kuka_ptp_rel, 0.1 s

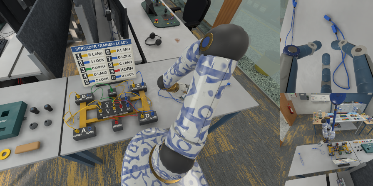R joints 41 31 30 135 -96 55 -26, 392 -249 938, 9 -70 -71, -8 70 -71, 23, tips 0 -20 147, 17 10 147, -17 9 146. Torso joints 570. Base. Camera 11 134 1585, 56 -13 -81, -23 -97 0

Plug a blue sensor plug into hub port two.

PTP_REL {A1 1.35, A2 -0.14, A3 -1.10, A4 -0.29, A5 -1.57, A6 -1.32, A7 -0.70}
GRIP(23.1)
